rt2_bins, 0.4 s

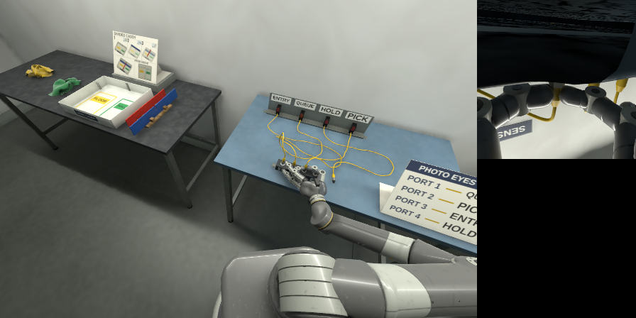R 564 -229 63, 100 -5 -7, 5 100 -3, 5, tips 0 -15 157, 30 99 175, 0 13 160, -30 94 177. Base. Camera 15 149 832, 63 -6 -77, -10 -100 0

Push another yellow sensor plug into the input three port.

0 128 128 133 128 128 128 255 128 128 128 128 128 128 128 128 128 128 128 128 128 128 128
